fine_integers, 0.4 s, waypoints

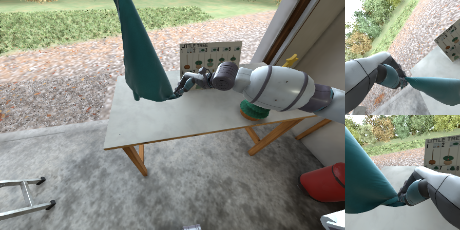R 705 -131 146, 1 65 -76, 100 0 1, 0, tips 20 52 153, 30 62 155, 4 58 153. L 706 53 562, 1 26 -96, -100 1 -1, 0, tips 25 -52 155, 32 -67 155, 10 -60 154. Base. Head -10 50. Camera 218 -14 565, 63 -11 -77, -18 -98 0
70472,-13105,14559,-18131,-18157,-6792,0,2049,5226,15302,3003,6198,15474,427,5760,15303,70627,5345,56205,-20687,20813,2710,0,2466,-5151,15454,3172,-6657,15539,1032,-5996,15389,0,0,0,-1814,8812

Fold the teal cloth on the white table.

70558,-13206,14552,-18134,-18158,-6786,0,2588,8708,13582,2821,3773,14246,679,4962,14850,70627,5326,56213,-20679,20821,2714,0,2571,-8997,13649,2830,-4179,14362,743,-4900,14772,11,-15,0,-1804,8810
